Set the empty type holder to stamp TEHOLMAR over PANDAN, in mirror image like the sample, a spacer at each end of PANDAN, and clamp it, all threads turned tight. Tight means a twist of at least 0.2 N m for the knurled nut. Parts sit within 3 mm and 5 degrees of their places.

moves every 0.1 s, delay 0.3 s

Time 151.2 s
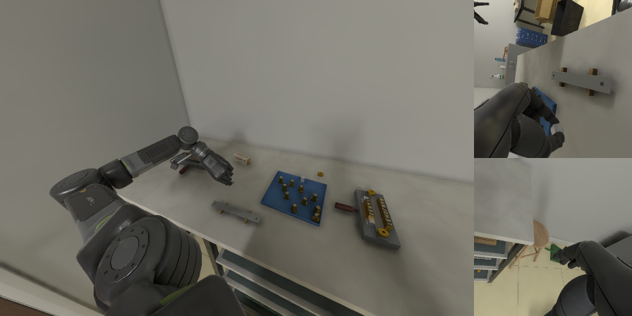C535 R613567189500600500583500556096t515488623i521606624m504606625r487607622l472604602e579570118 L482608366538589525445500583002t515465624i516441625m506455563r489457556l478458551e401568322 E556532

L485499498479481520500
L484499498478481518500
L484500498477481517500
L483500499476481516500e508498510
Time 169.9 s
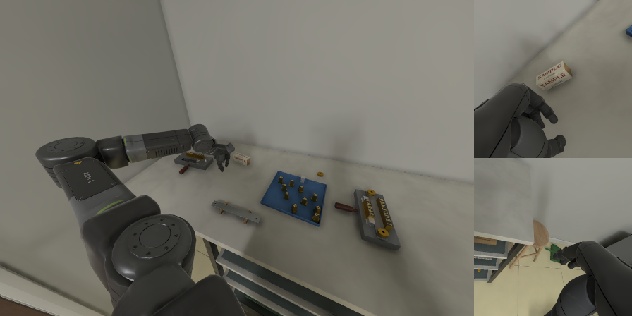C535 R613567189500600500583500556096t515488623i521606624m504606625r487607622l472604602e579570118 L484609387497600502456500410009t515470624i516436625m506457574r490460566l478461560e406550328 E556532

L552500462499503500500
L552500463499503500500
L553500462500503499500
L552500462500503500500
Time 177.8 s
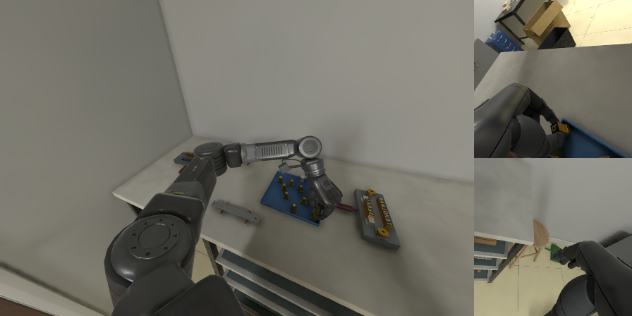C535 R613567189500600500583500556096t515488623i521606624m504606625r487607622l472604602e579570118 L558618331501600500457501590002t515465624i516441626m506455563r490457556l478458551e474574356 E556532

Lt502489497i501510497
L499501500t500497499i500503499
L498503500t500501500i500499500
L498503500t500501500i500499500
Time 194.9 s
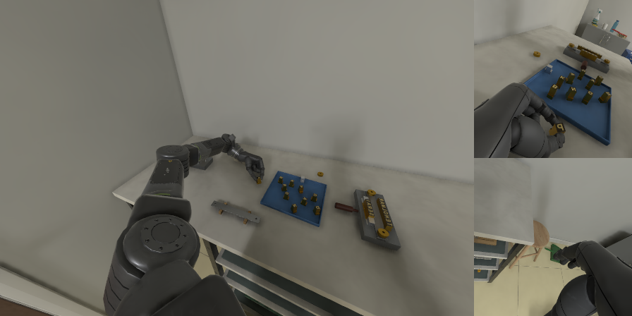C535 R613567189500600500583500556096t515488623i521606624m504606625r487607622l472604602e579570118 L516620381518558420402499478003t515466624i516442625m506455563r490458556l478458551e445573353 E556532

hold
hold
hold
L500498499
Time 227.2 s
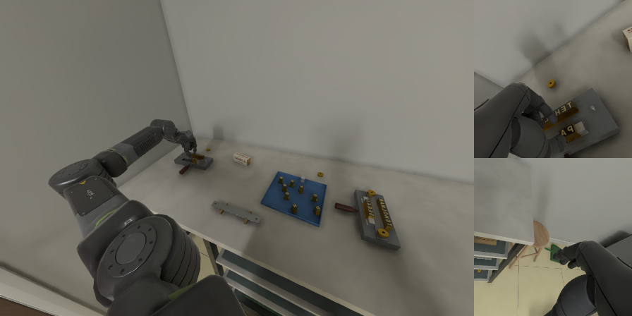C535 R613568189500600500583500556096t515488623i521606624m504606625r487607622l472604602e580570118 L436610421501600503467504406010t515470624i515435625m507456574r490460566l479461560e402564324 E556532

L531498478499521500500e498505497
L542498471500528500500e498508496
L548499466500532500500e500508499
L551499464499534500500e502505502
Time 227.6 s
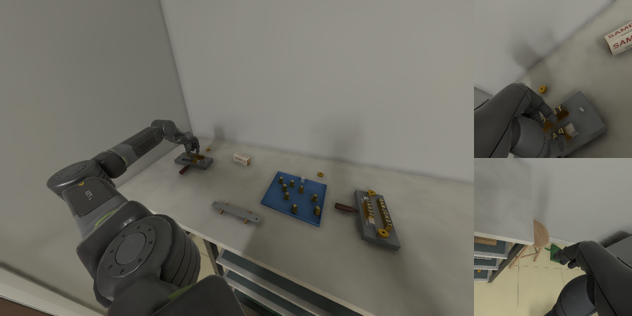C535 R613568189500600500583500556096t515488623i521606624m504606625r487607622l472604602e580570118 L443609416502600502451503413010t515470624i515435625m507456574r490460566l479461560e402565323 E556532

L553499463499535500500e505503507
L553499463499536500500e508501511
L553499463499536500500e511501514
L553499463500536500500
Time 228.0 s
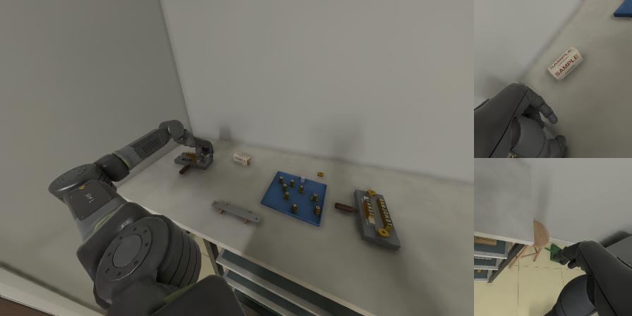C535 R613567189500600500583500556096t515488623i521606624m504606625r487607622l472604602e580570118 L465609400502600501415503447010t515470624i515435625m507456574r490460566l479461560e402567323 E556532

L552499463500535500500
L553499463499535500500
L552499463499535501500
L552500464500535501500
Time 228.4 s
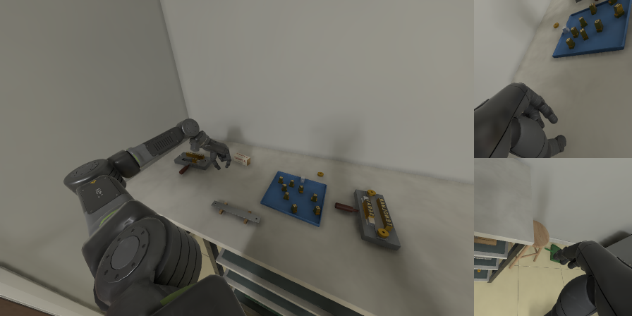C535 R613567189500600500583500556096t515488623i521606624m504606625r487607622l472604602e580570118 L482609387502600501401502488010t515470624i515435625m507456574r490460566l479461560e407567329 E556532

L552500463500535500500
L553500463499535500500
L552499464499535500500
L552499464500535500500
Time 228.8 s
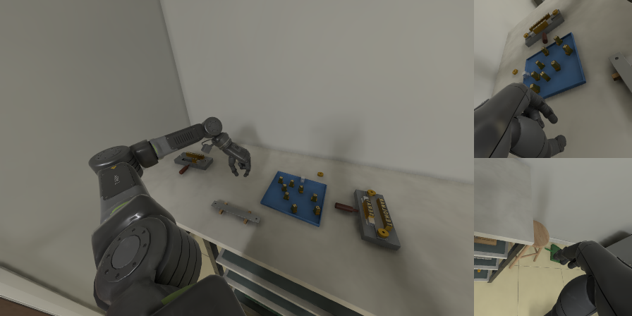C535 R613567189500600500583500556096t515488623i521606624m504606625r487607622l472604602e579570118 L505609370501600500409501541010t515470624i515435625m507456574r490460566l479461560e418562340 E556532

L552500463500535500500e556484527
L552500463500535500500
L550500465500533500500
L545504467500530500500
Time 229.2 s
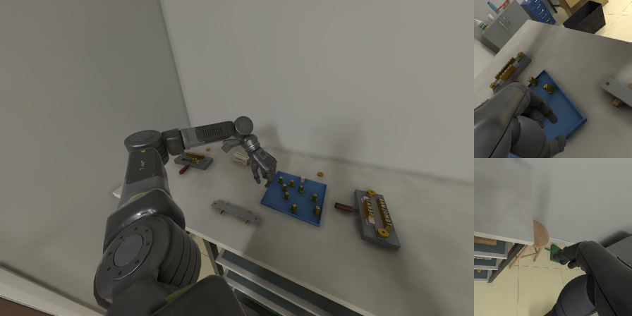C535 R613567189500600500583500556096t515488623i521606624m504606625r487607622l472604602e579570118 L522609357500600499434501575010t515470624i515435625m507456574r490460566l479461560e438557351 E556532

L538506472500526500500e555495507
L526507481500519499500e540496503
L515505489500511499500
L506502495
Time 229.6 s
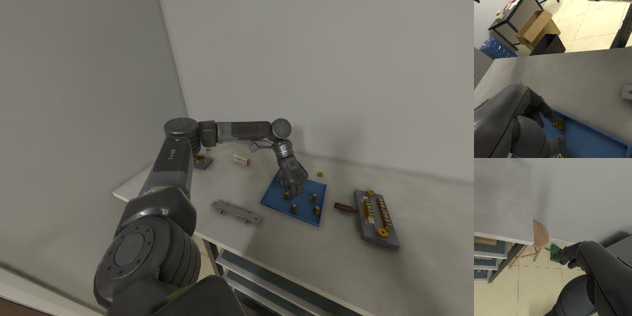C535 R613568189500600500583500556096t515488623i521606624m504606625r487607622l472604602e579570118 L540610344500600499471501596010t515470624i515435625m507456574r490460566l479461560e462553357 E556532

L501500499500501500500
L499499501
hold
hold
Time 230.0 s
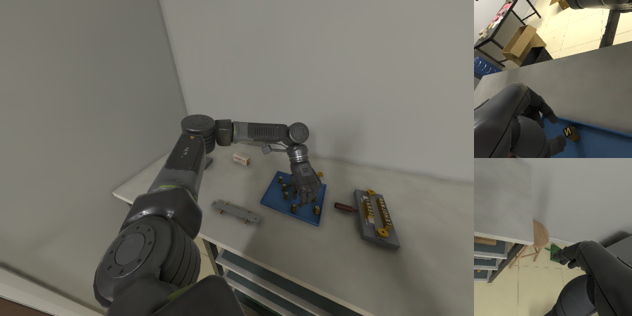C535 R613567189500600500583500556096t515488623i521606624m504606625r487607622l472604602e579570118 L544612341500600499480501598010t515470624i515435625m507456574r490460566l479461560e468552357 E556532

hold
hold
L498500501
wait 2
L499499500
hold
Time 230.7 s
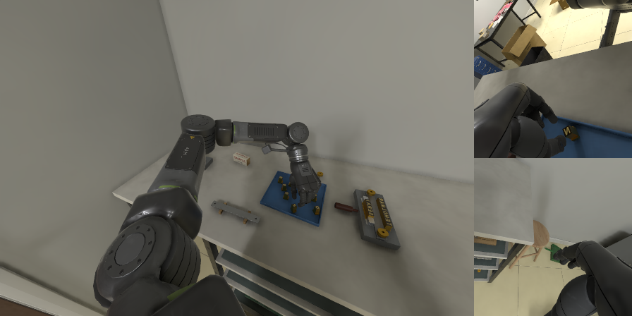C535 R613568189500600500583500556096t515488623i521606624m504606625r487607622l472604602e579570118 L544612342500600499480501598010t515470624i515435625m507456574r490460566l479461560e468552357 E556532

hold
L498505500
L497510499501500500500
L496514499
L497514500
L498511500
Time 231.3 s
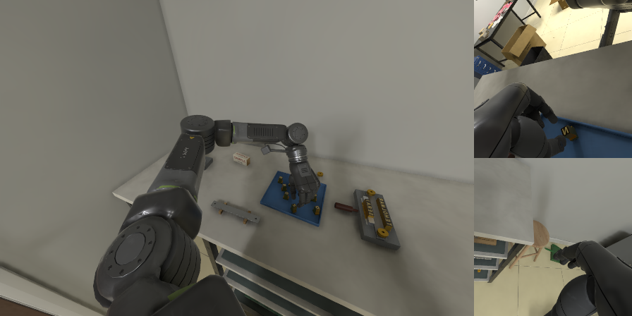C535 R613568189500600500583500556096t515488623i521606624m504606625r487607622l472604602e579570118 L543614341500600500480500598010t515470624i515435625m507456574r490460566l479461560e468553357 E556532

L499507500
L500503500
L500501500
hold
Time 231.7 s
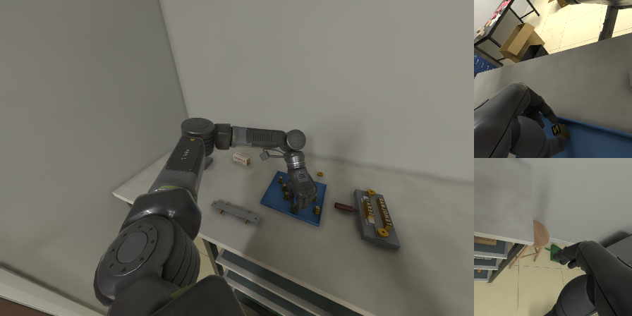C535 R613567189500600500583500556096t515488623i521606624m504606625r487607622l472604602e579570118 L542618341500600500480500598010t515470624i515435625m507456574r490460566l479461560e467555357 E556532

hold
Lt499496500i500504500
hold
Lt500496500i500504500
Lt500496500i500504500
Lt500496500i500504500
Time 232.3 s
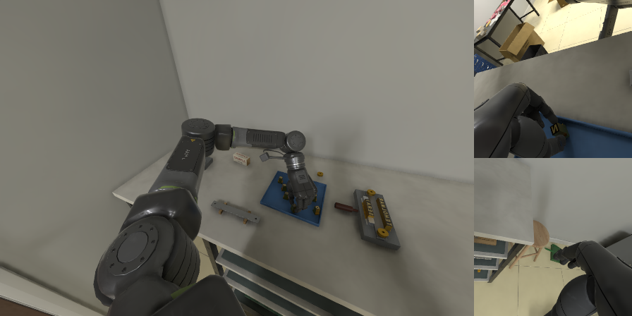C535 R613567189500600500583500556096t515488623i521606624m504606625r487607622l472604602e579570118 L542619341500600500480500598006t515468624i515438625m507456574r490460566l479461560e467555357 E556532

Lt500499499i500502499
Lt501493498i501507498m500500498r500500499l500500499
Lt502488496i502511496m500500497r500500497l501500497
L499497500t502486495i502513495m500500497
L499492500t501486495i502513495m500500497r500500497l501499497
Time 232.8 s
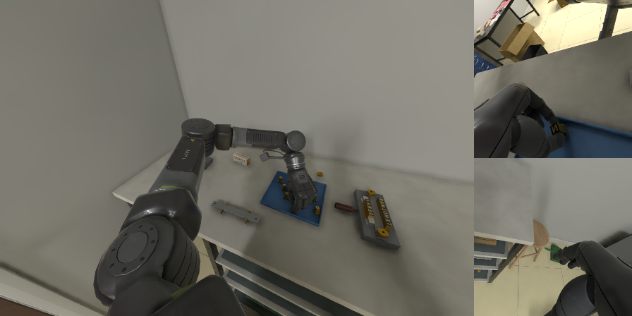C535 R613568189500600500583500556096t515488623i521606624m504606625r487607622l472604602e579570118 L542619341500600500480500598003t515466624i516441625m507456573r490460565l479461559e467555357 E556532

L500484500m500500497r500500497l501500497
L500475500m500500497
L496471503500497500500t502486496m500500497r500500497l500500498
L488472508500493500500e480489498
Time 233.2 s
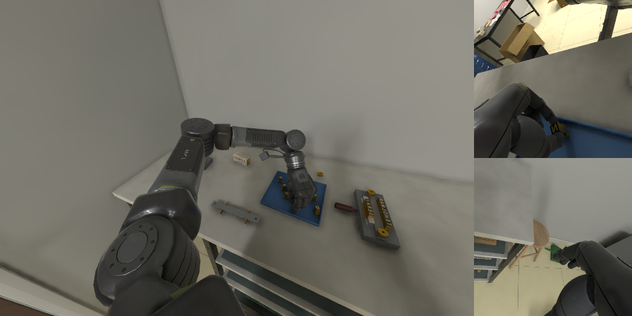C535 R613567189500600500583500556096t515488623i521606624m504606625r487607622l472604602e579570118 L542615341500600500480500598001t515465624i516441625m507456570r490460561l479461555e467554357 E556532

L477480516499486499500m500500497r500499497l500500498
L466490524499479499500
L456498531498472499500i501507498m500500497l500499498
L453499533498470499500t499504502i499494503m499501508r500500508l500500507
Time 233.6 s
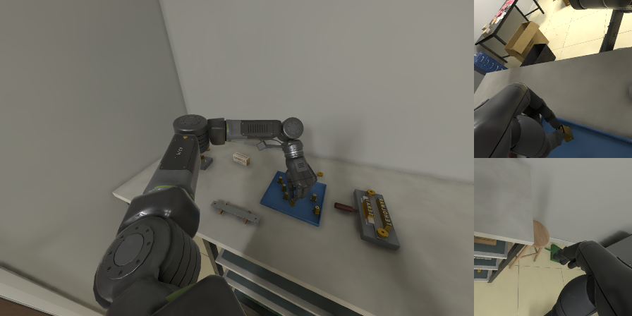C535 R613568189500600500583500556096t515488623i521606624m504606625r487607622l472604602e579570118 L538606345500600500471500596000t516458622i517448623m507456567r490460559l479461553e460551357 E556532

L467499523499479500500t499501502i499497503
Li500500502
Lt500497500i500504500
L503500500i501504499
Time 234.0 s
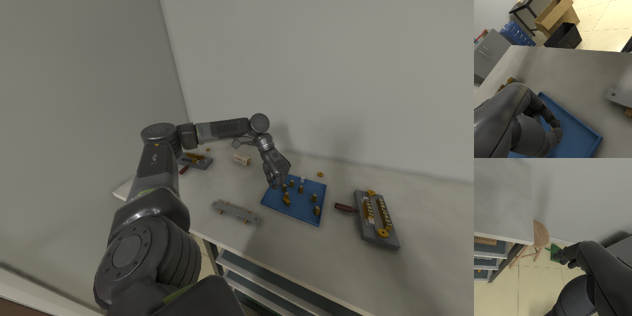C535 R613568189500600500583500556096t515488623i521606624m504606625r487607622l472604602e580571118 L523606356502600498440503580000t515460624i516444625m506457572r491460564l479461558e439556352 E555532

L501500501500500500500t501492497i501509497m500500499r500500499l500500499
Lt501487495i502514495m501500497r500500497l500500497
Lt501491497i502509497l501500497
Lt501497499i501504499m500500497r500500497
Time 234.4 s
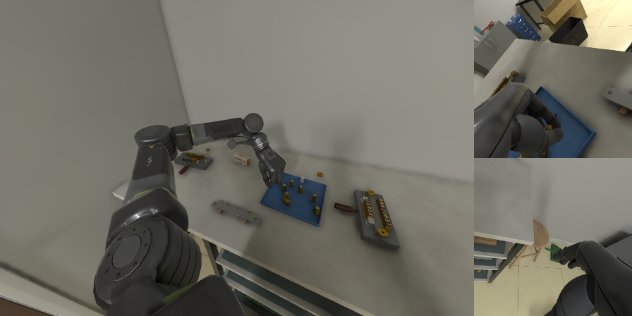C535 R613568189500600500583500556096t515488623i521606624m504606625r487607622l472604602e579571118 L522606356501600498439502579000t515459624i516447625m506457574r490460566l479461559e438556352 E555532

Li501503499m500500497l501500498
L504499499t501500499i500500499m500500498
L508499498t500506500i499494500m500500502r499500501l500500501
L518500497t500512500i498488500m500500505r499500503
L529500495501500501500t500513500i499488500m500500502
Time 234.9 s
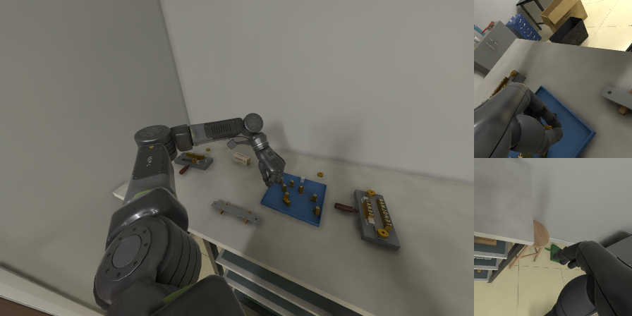C535 R613568189500600500583500556096t515488623i521606624m504606625r487607622l472604602e579571118 L522606356502600498439502579000t515459624i517447626m506457569r491460562l479461556e438556352 E556532

L537501493t500509500i499492500m500500502r500500502l500500502
L538503493501500501500m500500502r500500502
L531504494501500501500l500500502
L521503496
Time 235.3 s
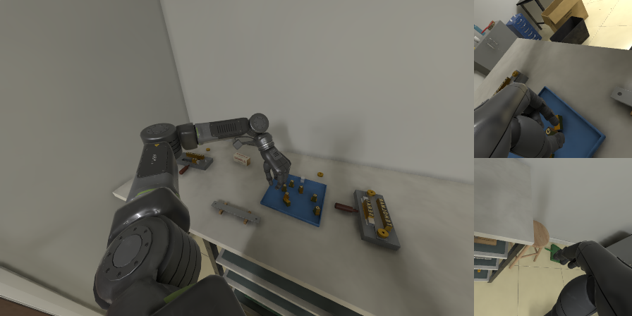C535 R613568189500600500583500556096t515488623i521606624m504606625r487607622l472604602e579570118 L530606355501600499439501579009t515470624i516436625m506457572r490460564l479461557e447554354 E556532

L510501498
Lt500499500
hold
hold
